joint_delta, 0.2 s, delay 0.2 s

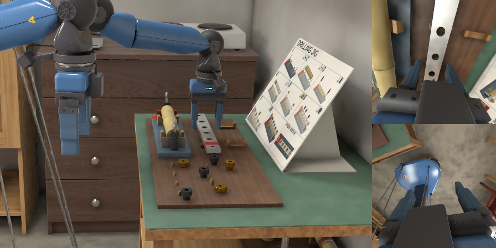R joints 6 -30 137 0 -107 -6, 244 -233 948, 0 0 -100, 0 -100 0, 94. L joints 20 13 68 0 -81 78, 482 359 791, 0 0 -100, 99 13 0, 56. Torso joints 780. Base. Camera 445 -1202 1295, -1 95 -31, 100 2 4

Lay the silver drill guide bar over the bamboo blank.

L501510447500544499500 B500500500
